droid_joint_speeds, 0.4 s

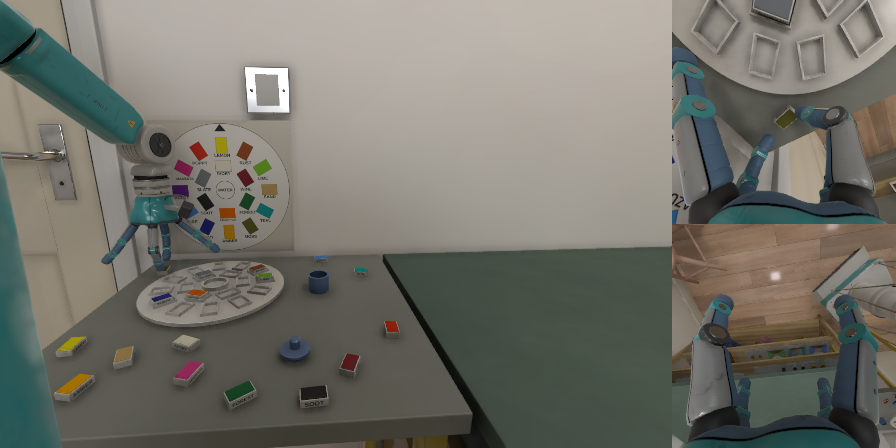R joints 49 98 -26 111 -72 103 122, 360 -454 255, 0 0 -100, 0 100 0, 126, tips 0 -73 123, 72 0 123, 0 72 123, -72 0 123. L joints 34 109 -76 83 -59 52 -141, 258 712 27, 0 0 -100, -42 -91 0, 38, tips 0 26 123, 96 0 109, 0 -25 123, -92 0 112. Torso joints 403. Base. Head 49 15. Camera 138 70 244, 64 73 -25, 75 -66 0

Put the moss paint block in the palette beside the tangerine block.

[0.00, 0.00, 0.00, 0.00, 0.00, 0.00, 0.00, 0.00, 0.000, 0.000, 0.000, 0.000, 0.000, 0.000, 0.000, 0.000, 0.000, 0.000, 0.000, 0.000, -0.04, -0.07, -0.02, -0.03, -0.01, -0.07, 0.00, 0.70, 0.000, 0.000, 0.000, 0.000, 0.000, 0.000, 0.000, 0.000, 0.000, 0.000, 0.000, 0.000, 0.000, 0.000, 0.000, 0.000, 0.00, 0.00]
